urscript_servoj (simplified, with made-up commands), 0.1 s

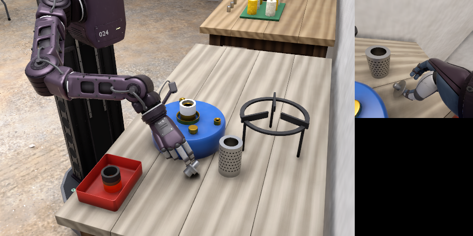R joints 70 41 -70 75 52 -56 66, 664 -200 879, 13 34 -93, 93 -36 0, 35, tips 13 15 105, 20 62 105, 5 63 105, -9 34 55, -18 33 50. Torso joints 607. Base. Camera 1173 -723 1474, -59 58 -55, 72 70 -3
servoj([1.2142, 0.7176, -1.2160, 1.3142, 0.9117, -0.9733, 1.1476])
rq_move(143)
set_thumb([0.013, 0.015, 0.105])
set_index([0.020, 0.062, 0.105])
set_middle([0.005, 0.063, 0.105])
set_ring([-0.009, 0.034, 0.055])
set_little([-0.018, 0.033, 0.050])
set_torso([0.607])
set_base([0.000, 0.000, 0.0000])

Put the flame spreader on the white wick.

servoj([1.2991, 0.6492, -1.3001, 1.2423, 0.9466, -1.0538, 1.0292])
rq_move(147)
set_thumb([0.013, 0.016, 0.105])
set_index([0.020, 0.062, 0.106])
set_middle([0.005, 0.062, 0.106])
set_ring([-0.008, 0.034, 0.056])
